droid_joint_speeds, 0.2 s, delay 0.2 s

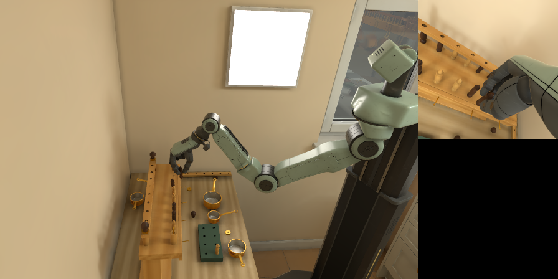R joints 40 47 91 5 -103 -7, 639 -413 347, -3 1 -100, 87 -50 -3, 5, tips 19 45 148, 31 71 150, 8 66 149, -13 50 70. Torso joints 667. Base. Camera 1056 593 1147, -41 -76 -51, -89 45 5

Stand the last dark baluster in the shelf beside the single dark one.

[0.01, -0.05, -0.17, -0.06, 0.24, 0.03, 1.00, 0.003, 0.006, -0.001, -0.003, -0.013, -0.003, 0.000, 0.000, 0.000, 0.000, 0.004, -0.006, 0.000, 0.000, 0.000, 0.00]
